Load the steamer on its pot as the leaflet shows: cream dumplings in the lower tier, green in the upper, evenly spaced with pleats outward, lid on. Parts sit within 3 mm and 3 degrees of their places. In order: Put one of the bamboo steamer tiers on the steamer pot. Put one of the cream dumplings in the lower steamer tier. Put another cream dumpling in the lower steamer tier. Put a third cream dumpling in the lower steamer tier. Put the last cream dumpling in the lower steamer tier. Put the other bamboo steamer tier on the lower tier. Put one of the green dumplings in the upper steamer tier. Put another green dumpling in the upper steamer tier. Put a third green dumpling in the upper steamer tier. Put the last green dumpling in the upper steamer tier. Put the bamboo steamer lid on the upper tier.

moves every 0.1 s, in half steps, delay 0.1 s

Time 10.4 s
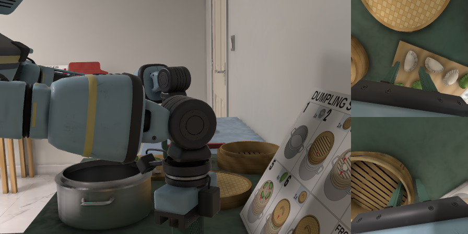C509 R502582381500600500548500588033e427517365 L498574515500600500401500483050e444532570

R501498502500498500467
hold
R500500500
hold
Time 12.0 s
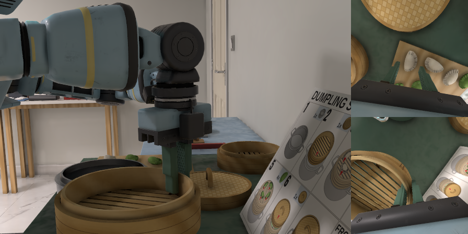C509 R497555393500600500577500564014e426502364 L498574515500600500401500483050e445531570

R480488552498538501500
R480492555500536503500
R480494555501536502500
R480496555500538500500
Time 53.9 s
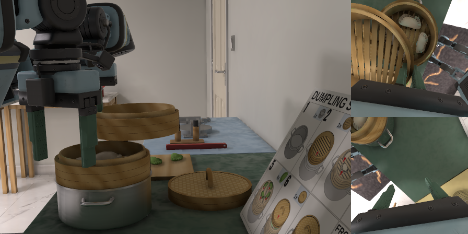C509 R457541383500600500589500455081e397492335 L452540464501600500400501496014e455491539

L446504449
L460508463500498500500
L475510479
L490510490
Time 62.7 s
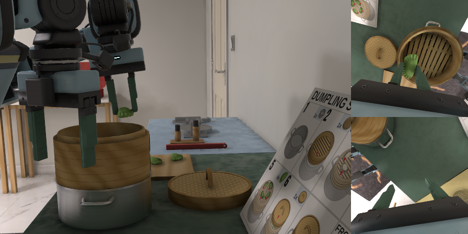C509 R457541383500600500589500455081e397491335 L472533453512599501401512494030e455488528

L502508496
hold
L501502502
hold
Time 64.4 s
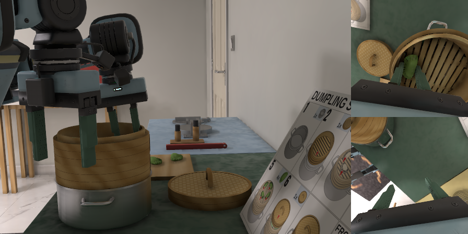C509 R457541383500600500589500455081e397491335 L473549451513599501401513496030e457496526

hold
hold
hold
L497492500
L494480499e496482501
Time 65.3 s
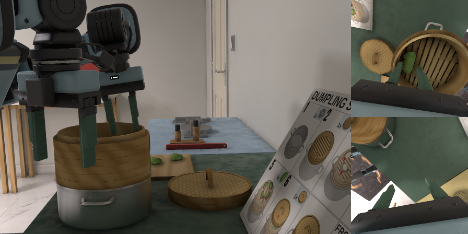C509 R457541383500600500589500455081e397491335 L471541451513599501401513496037e456492527

L511468589500492503500e488488584
L511492602498490504500e486500597
Re503506500 L512512606499490506500e483514599
L513524605499490506500
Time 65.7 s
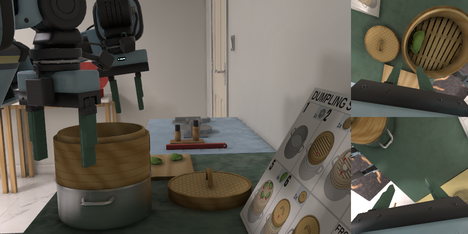C509 R457541383500600500589500455081e397491335 L473534469511599500401511489040e454489544

L513534602501490504500
L513542598500490503504
L513550595498490504500
L513556592499490506500e464534573
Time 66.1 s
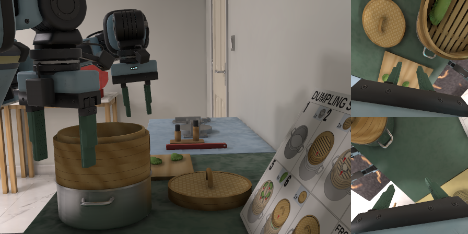C509 R457541383500600500589500455081e397492335 L476541491508600500402508482044e448496564

L513562590501490504500e462526564
L512564585500490503503
L512564585500490503500
L511566584501490504500
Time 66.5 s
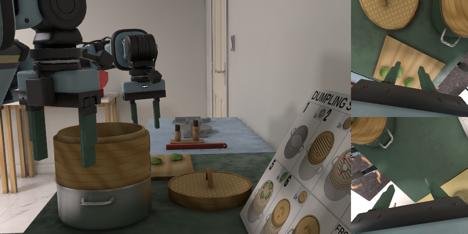C509 R457541383500600500589500455081e397492335 L479554511504600500404504474047e439503579

L512564578498490504500
L512560572500492503503
L508548561500494503500
L507536546500494503500
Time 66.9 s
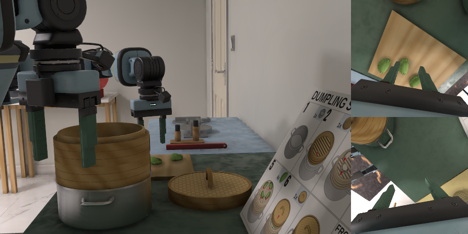C509 R457541383500600500589500455081e397492335 L481568529501600500405501467050e431510588

L506524529
L503514516500498500500
L502506509
hold
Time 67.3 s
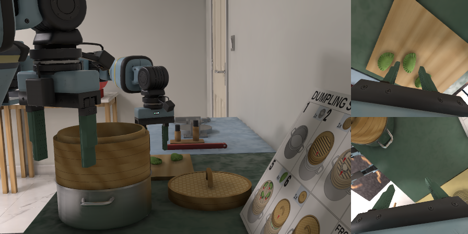C509 R457541383500600500589500455081e397492335 L482574536500600499406500465050e428513591

hold
hold
L500500500
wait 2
L497510500500498500496
L496522501503496500500
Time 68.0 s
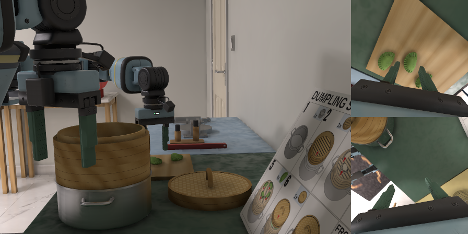C509 R457541383500600500589500455081e397492335 L482575537500600499407500464050e428513592

L497532503e505502496
L498536501500498500497
L500526500
L499516498500500500487
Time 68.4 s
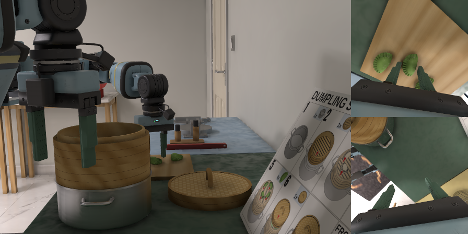C509 R457541383500600500589500455081e397492335 L482581537500600500407500462043e428514591

L499506498
L500502500500502500500
hold
L500500500500498500500
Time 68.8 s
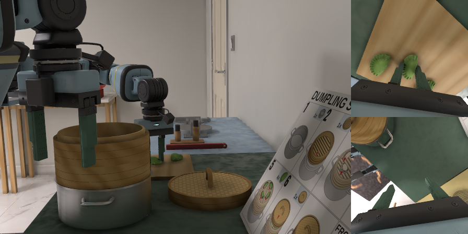C509 R457541383500600500589500455081e397492335 L481583537500600500407500463030e428515591

hold
L500498500500500500500
L500478500
L499456498500498500500
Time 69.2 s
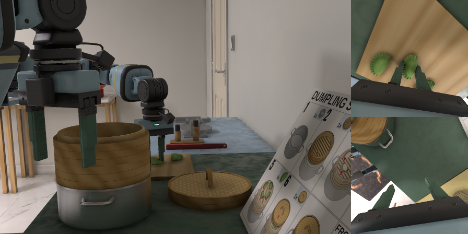C509 R457541383500600500589500455081e397492335 L481583537500600500407500462030e428515591

L496434485502486499500
L492422471503474497500
L487420452503466497500e522468480
L481424438503462497500
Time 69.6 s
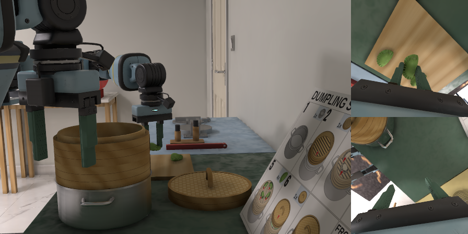C509 R457541383500600500589500455081e397492335 L480569534501600501412502453030e429511591

L479426430504462499500
L479426430503462500500
L479426430503462497500
L477428431503462497500e534454449
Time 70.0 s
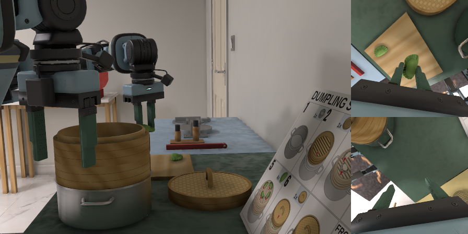C509 R457541383500600500589500455081e397492335 L476553519502600504429504430030e436504583

L478430428503462497500e533450442
L477436424503462497500e534454434
L473450416502462499500e533458427
L471464410502462499500e531460421
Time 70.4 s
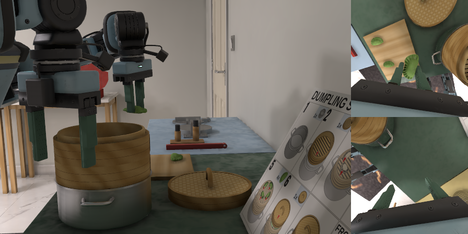C509 R457541383500600500589500455081e397492335 L471537503502600507452508412030e444494570

L472482405503462497500e530468414
L470494403503462497500e527472409
L470500406502464499500e521476411
L472500415502466499500
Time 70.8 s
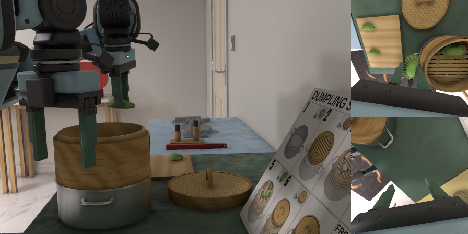C509 R457541383500600500589500455081e397492335 L464532482501599510480510403030e450486552

L477506431502472499500
L483510447502478499500
L489512468502486499500
L496512485500492500500
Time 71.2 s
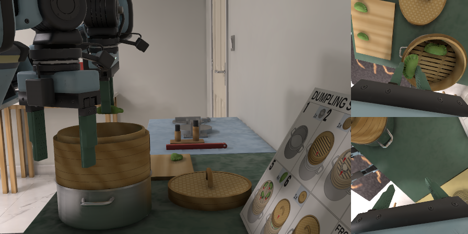C509 R457541383500600500589500455081e397492335 L459533466500599512501512401030e453483536

L499508496
L500504500
L500502500
hold
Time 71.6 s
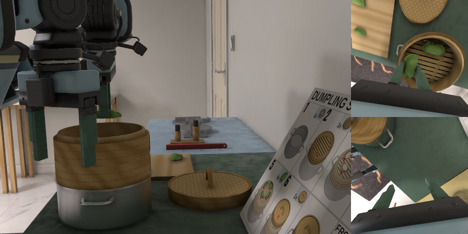C509 R457541383500600500589500455081e397492335 L459535464499599513505513401030e453484534

hold
hold
hold
L499514498499502498500
L497532497499504498500
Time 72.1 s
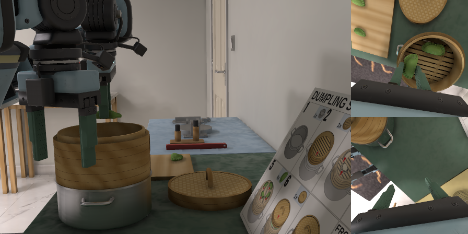C509 R457541383500600500589500455081e397492335 L459535464499599512505512401030e453484534

L499544498
L500546500
L501542502e504514502
L500534503
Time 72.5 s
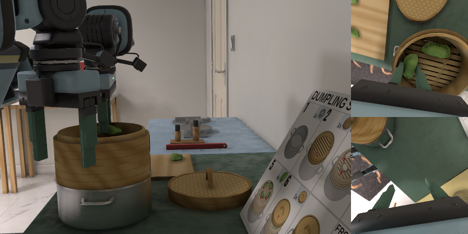C509 R457541383500600500589500455081e397492335 L458545464500599512503512401030e455488534

L498518501
L500508500500500500506
hold
L500502500
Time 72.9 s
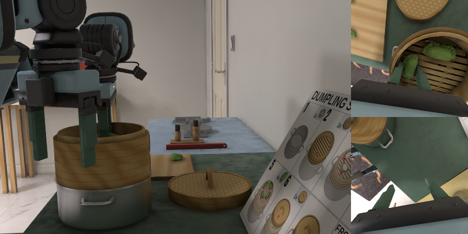C509 R457541383500600500589500455081e397492335 L459549464500599512503512401036e455490534

hold
hold
hold
L499490498
L499478496
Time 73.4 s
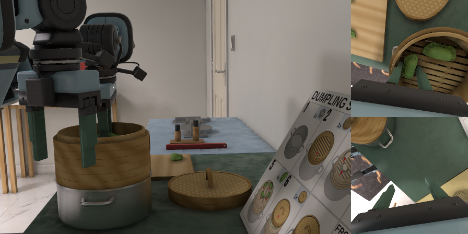C509 R457541383500600500589500455081e397492335 L459549464500599512503512401036e455490534

L501460492
L502446493500498500500
L501442514499488498500
L503450542499476498503
